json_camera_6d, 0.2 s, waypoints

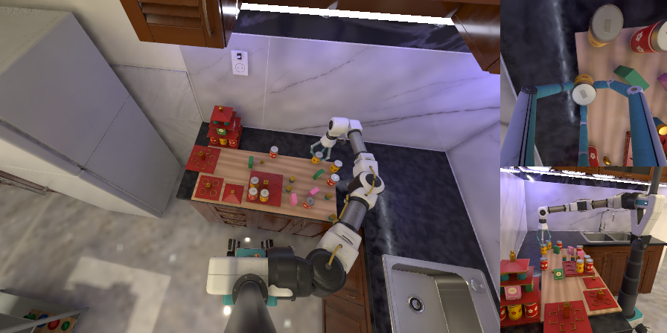R 440 -72 1208, 0 46 89, -69 64 -33, 46, tips 0 -27 199, 25 15 199, -28 16 199. Base. Camera 1136, -1 -46 -89
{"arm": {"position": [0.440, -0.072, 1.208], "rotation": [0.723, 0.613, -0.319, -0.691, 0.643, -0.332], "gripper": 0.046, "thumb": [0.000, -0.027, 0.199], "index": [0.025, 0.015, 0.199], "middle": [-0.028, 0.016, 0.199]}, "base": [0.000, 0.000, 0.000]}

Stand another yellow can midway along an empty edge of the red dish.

{"arm": {"position": [0.435, -0.079, 1.194], "rotation": [0.723, 0.613, -0.320, -0.691, 0.641, -0.333], "gripper": 0.031, "thumb": [0.000, -0.006, 0.193], "index": [0.000, 0.000, 0.190], "middle": [0.000, 0.000, 0.191]}, "base": [0.001, 0.000, -0.001]}
